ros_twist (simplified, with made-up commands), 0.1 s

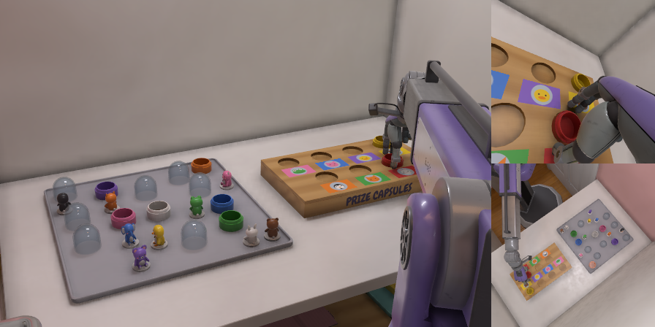R 339 -745 61, 0 0 -100, 42 -91 0, 59, tips 16 7 122, 24 81 123, 6 81 123, -8 29 68, -18 32 59. Base. Camera 60 447 605, 44 -78 -43, -87 -49 0

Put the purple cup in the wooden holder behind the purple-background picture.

twist: {linear: {x: 0.123, y: 0.093, z: 0.053}, angular: {x: 0.00, y: 0.00, z: 0.00}}
gripper: {position: 0.076}
thumb: {thumb_x: -0.001, thumb_y: -0.030, thumb_z: -0.002}
index: {index_x: 0.000, index_y: 0.030, index_z: -0.009}
middle: {middle_x: 0.000, middle_y: 0.035, middle_z: 0.000}
ring: {ring_x: -0.003, ring_y: 0.003, ring_z: 0.030}
little: {little_x: -0.003, little_y: 0.007, little_z: 0.021}
cmd_vel: {linear: {x: 0.000, y: 0.000}, angular: {z: 0.00}}
